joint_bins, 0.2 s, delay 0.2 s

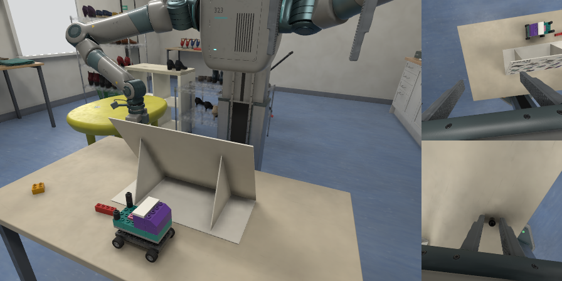R joints 60 68 -118 135 38 -64 -25, 283 -339 758, 0 0 -100, -95 -32 0, 34. L joints 114 50 -95 107 109 -99 58, 551 285 1215, 0 0 -100, 0 -100 0, 128. Torso joints 780. Base. Camera 1050 301 1249, -84 -34 -42, -39 92 3

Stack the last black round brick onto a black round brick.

128 128 128 128 128 128 128 1 128 128 128 128 128 128 128 255 128 128 128 128
